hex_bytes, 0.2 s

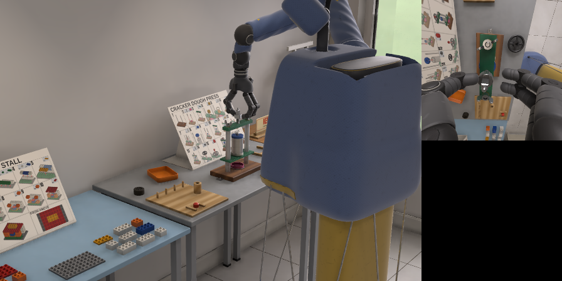R 130 816 2757, 1 100 -1, 77 -1 -64, 42, tips 0 -36 160, 15 28 160, -15 28 160. Base. Camera 1815, 0 32 95, 100 0 0

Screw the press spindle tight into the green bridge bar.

8BC79B801800800800C6F80081A7F18008008008008008008007FF7FC
